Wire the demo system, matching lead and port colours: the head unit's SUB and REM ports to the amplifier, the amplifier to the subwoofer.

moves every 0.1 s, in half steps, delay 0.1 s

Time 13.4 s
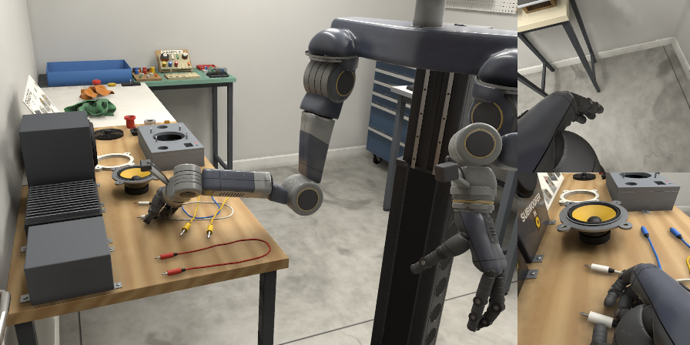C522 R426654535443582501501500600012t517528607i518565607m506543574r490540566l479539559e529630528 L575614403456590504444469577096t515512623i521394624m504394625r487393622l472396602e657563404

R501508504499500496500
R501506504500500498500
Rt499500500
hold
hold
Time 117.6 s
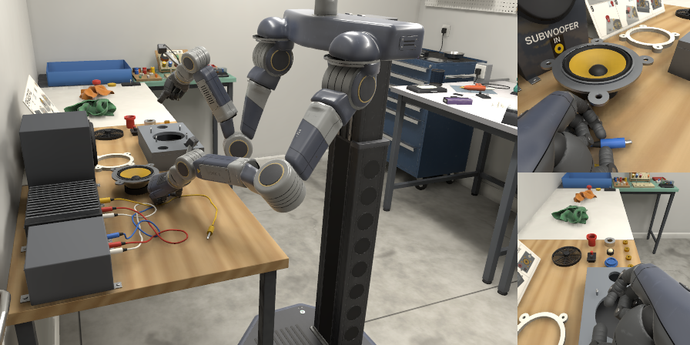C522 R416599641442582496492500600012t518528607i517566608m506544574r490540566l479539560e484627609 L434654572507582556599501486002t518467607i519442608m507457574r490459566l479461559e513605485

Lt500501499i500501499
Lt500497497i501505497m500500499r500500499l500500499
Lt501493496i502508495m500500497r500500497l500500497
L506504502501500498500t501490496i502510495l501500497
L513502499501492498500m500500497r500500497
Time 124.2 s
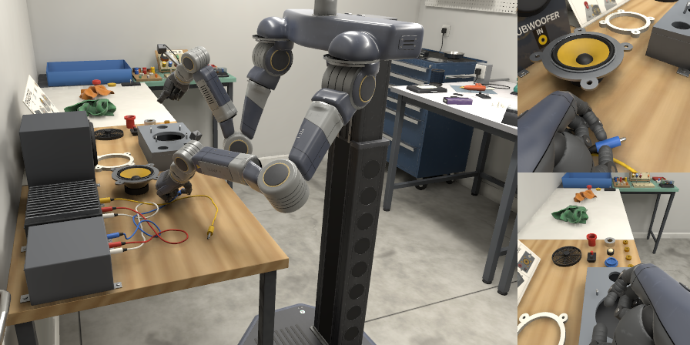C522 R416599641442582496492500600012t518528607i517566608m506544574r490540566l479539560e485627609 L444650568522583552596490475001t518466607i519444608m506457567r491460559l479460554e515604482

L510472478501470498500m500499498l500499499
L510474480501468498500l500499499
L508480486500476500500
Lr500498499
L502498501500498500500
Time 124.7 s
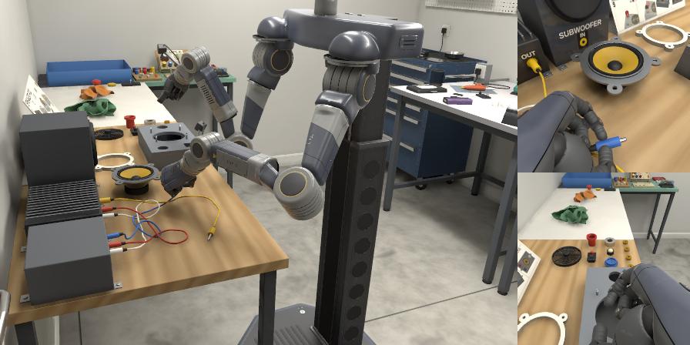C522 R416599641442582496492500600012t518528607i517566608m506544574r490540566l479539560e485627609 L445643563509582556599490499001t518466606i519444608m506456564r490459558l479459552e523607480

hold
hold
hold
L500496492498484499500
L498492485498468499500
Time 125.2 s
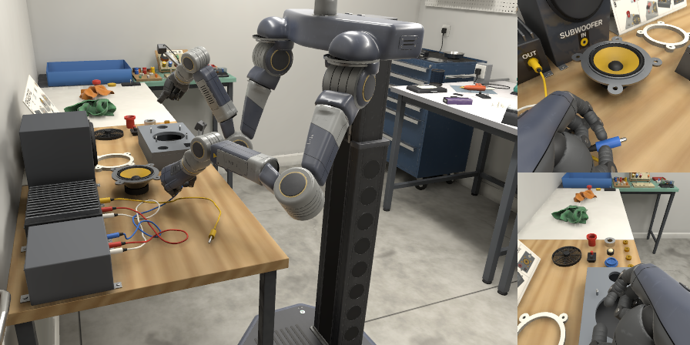C522 R416599641442582496492500600012t518528607i517566608m506544574r490540566l479539560e485627609 L445643563508582556599489501001t518466606i519444608m506456564r490458557l479459552e524607480

L495488480499462502500e518522516
L492488477499462502500
L490486470498464499500
L487486467498464499500
L486486463498462499500
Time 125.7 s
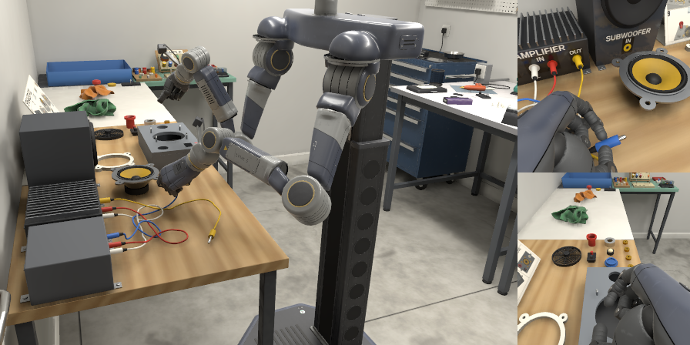C522 R416599641442582496492500600012t518528607i517566608m506544574r490540566l479539560e485627609 L442640556489583555593490535001t518466606i519444608m506456564r490458557l479459552e528613484

L486486463498462499500e496510513
L486486461498464499500e491504510
L486490461500464500500e490504512
L486492461500464500500
L486494461498462499500
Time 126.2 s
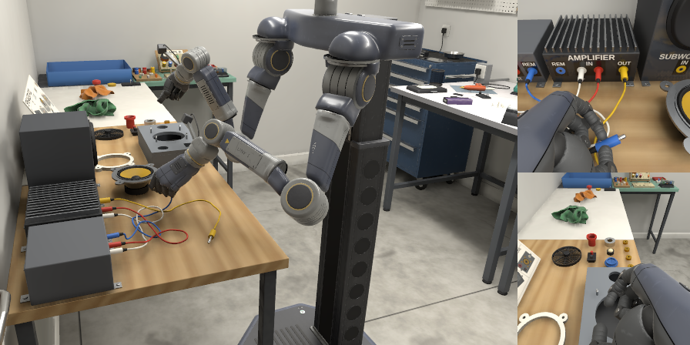C522 R416599641442582496492500600012t518528607i517566608m506544574r490540566l479539560e485627609 L437637545471583547575489565001t518466606i519444608m506456564r490458557l479459552e528616488

L485496458498462499500
L485498458498464499500
L486500461498464499500e479496508
L486502461498462499500e477494508
L484502460500462500500e476494512
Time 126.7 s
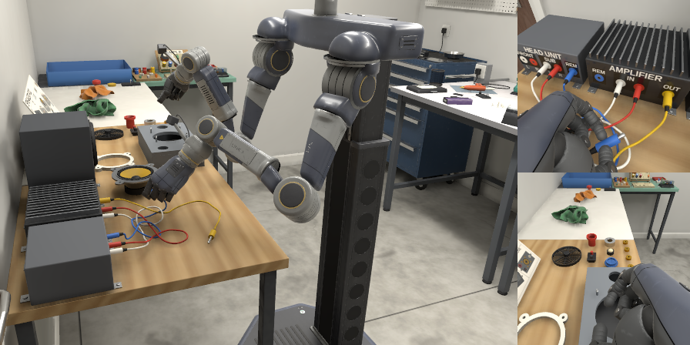C522 R416599641442582496492500600012t518528607i517566608m506544574r490540566l479539560e484627609 L432637534457584533548490587001t518466606i519444608m506456564r490458557l479459552e524617491

L484504460500464500500e476494512
L484506460498464499500e473492513
L484508462499464498500e471490515
L481508463501462498500e468488516
L479512465500462500500e468486518
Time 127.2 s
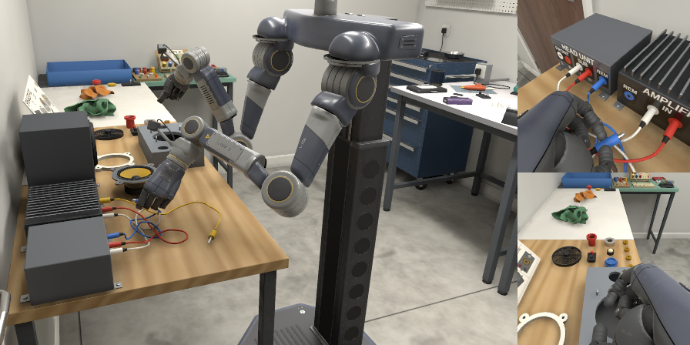C522 R416599641442582496492500600012t518528607i517566608m506544574r490540566l479539560e484627609 L426639522449585517515489598001t518466606i519444608m506456564r490458557l479459552e517615495

L478514467500464500500
L477516471498464499500
L476516476498464499500
L478516483501462498500
L481514488501462498500
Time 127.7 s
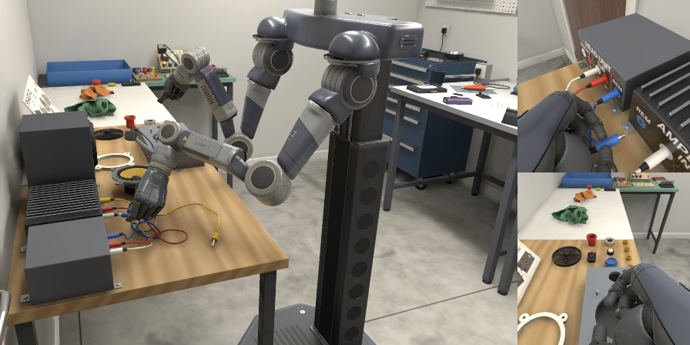C522 R416600641442582496492500600012t518528607i517566608m506544574r490540566l479539560e485627609 L419643513447585498480490597001t518466606i519444608m506456564r490458557l479459552e507611501

L484510491500466500500t500495498i501505497
L489508495500476500500t499496498
L493506496500486500500
Lt500496498
hold
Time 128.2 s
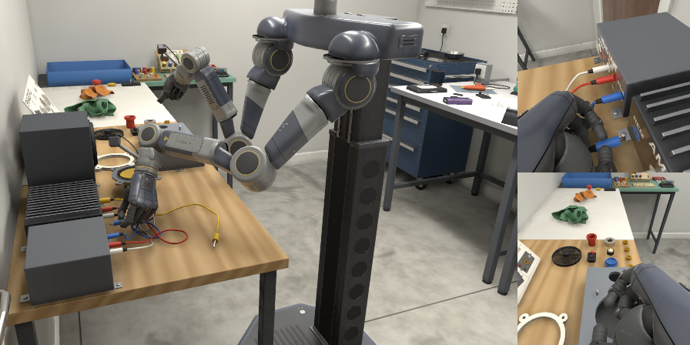C522 R416600641442582496492500600012t518528607i517566608m506544574r490540566l479539560e485627609 L415646511450585486457490590001t517466606i519444608m506456564r490458557l479459552e499606509

L502500499500500500500
hold
hold
L495498494498508506500
L491496489497514510500
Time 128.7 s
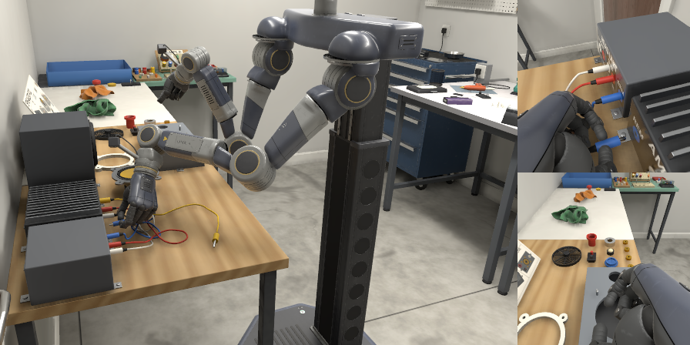C522 R416600641442582496492500600012t518528607i517566608m506544574r490540566l479539560e485627609 L415646511449585486458490590001t518466606i519444608m506456564r490458557l479459552e498605510

L493498490498512506500
L493498494
L493498496
L492498498
hold
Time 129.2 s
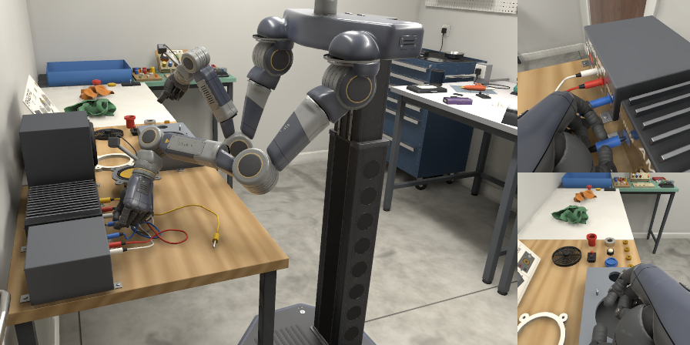C522 R416599641442582496492500600012t518528607i517566608m506544574r490540566l479539560e485627609 L412646509446583489465489593001t518466606i519444608m506456564r490458557l479459552e500606507

L501498498
hold
hold
hold
hold
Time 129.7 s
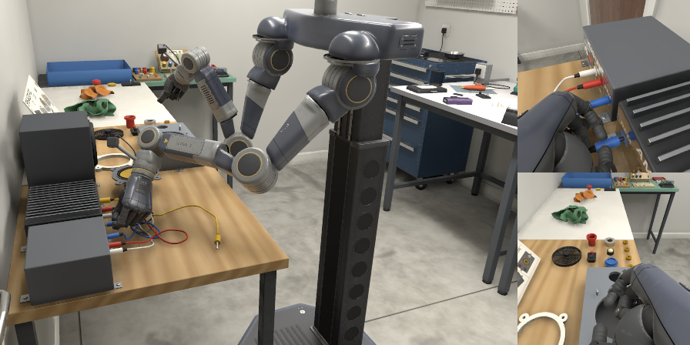C522 R416599641442582496492500600012t518528607i517566608m506544574r490540566l479539560e485627609 L412646509446583489464489593001t517466606i519444608m506456564r490458557l479459552e500606508

hold
Lt501494497i500506497
L499498498t501490495i501510495r500500501l500500501
L495498496t502485492i502513492r499500500
L491498495t502484491i503515490r500500499l500499500
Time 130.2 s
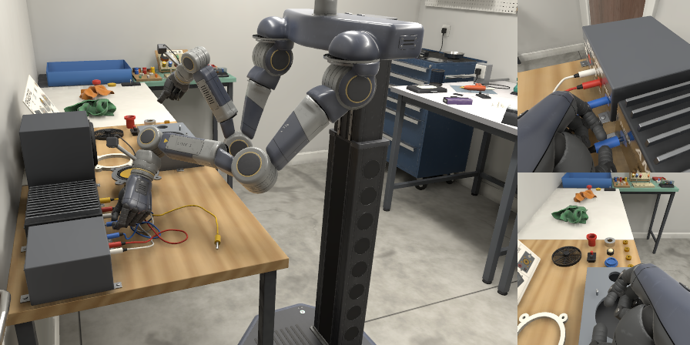C522 R416599641442582496492500600012t518528607i517566608m506544574r490540566l479539560e485627609 L411646509446583489464489593001t517466606i518444608m506456564r490458557l478459552e499606508

L487498494t503481488i504518487m500499499l500499499
L483498493t504479486i504520485r500499499
L481496493t505476484i505522482
L481496493t505474481i506524480
L479494492t506472479i507526477
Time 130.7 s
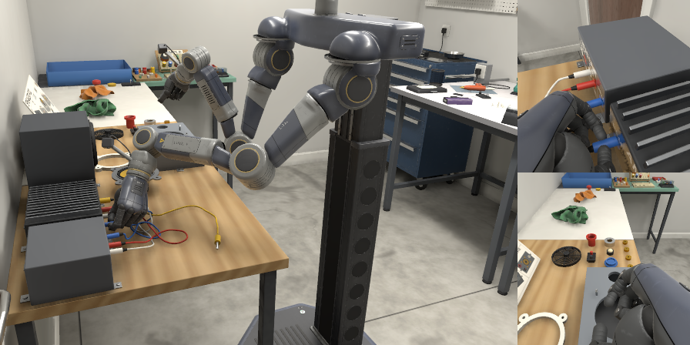C522 R417599641442582496492500600012t518528607i517566608m506544574r490540566l479539560e485627609 L409646508446584489464489593001t516465606i518444608m506455563r490457556l478458551e498604509

L476494491e483480501
L476494489t506472479r500500499
hold
hold
hold
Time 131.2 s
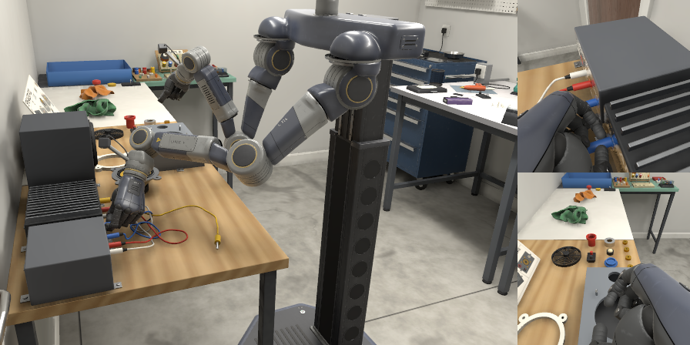C522 R417599641442582496492500600012t518528607i517566608m506544574r490540566l479539560e485627609 L407646508446584489464489593000t514464605i518442609m506455563r490457556l478458551e496602509

hold
Rt500498502i500504502m500500502
Rt500486511i498519507m499504512r499500507l500500502
Rt500464514i497542506m498530536r498512532l501500516
Rt497446502i503554498m498559538r496549548l496524541
Rt497453490i505540492m499572520r498580532l492566536
